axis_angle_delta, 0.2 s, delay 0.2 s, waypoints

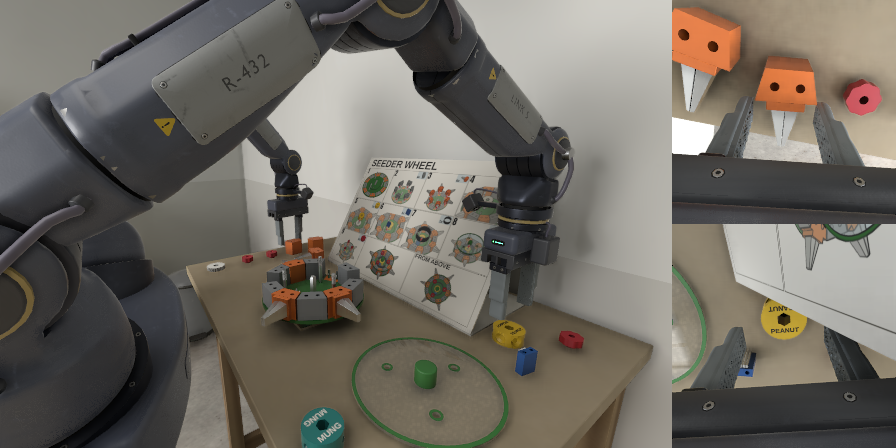R 620 -235 64, 0 0 -100, 100 5 0, 65. L 486 358 37, 0 0 -100, -98 -21 0, 50. Base. Camera 175 -487 300, 47 85 -24, 87 -49 -2

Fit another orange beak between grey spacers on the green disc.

right position: 0.0 0.0 0.0
left position: 0.0 0.0 -1.0; rotation: 0.48 -0.87 -0.02 0.2
